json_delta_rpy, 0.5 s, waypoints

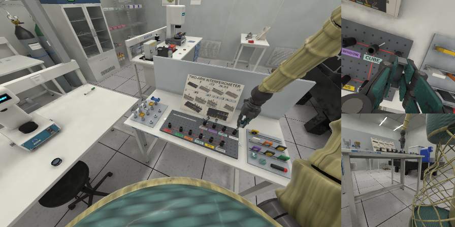R 548 -517 994, 0 0 -100, -51 -86 0, 15. Base. Camera 130 -10 1557, 70 -8 -71, -12 -99 0

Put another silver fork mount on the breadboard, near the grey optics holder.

{"arm": {"position": {"x": 0.8, "y": 0.5, "z": -42.8}, "grip": 0.00}, "base": {"forward": 0.7, "left": 0.0, "turn_left": 0.0}}
